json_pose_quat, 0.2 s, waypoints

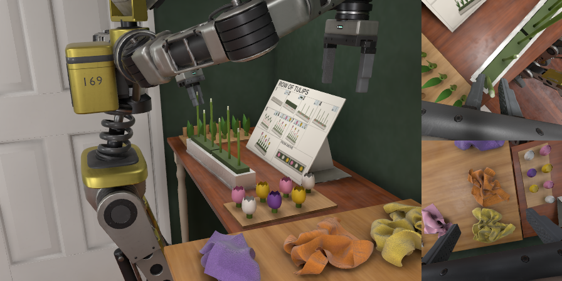R 418 -400 393, -8 0 -100, 0 100 0, 110. L 309 361 208, 20 -28 -94, -81 -59 0, 24. Base. Camera -81 -1122 546, 27 91 -31, 96 -29 -4
{"right": {"position": [0.418, -0.400, 0.393], "rotation": [0.042, 0.001, -0.999, 0.002], "gripper": 0.110}, "left": {"position": [0.309, 0.361, 0.208], "rotation": [0.079, 0.879, -0.445, 0.153], "gripper": 0.024}, "base": [0.000, 0.000, 0.000]}

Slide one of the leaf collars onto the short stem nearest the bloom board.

{"left": {"position": [0.309, 0.361, 0.218]}}
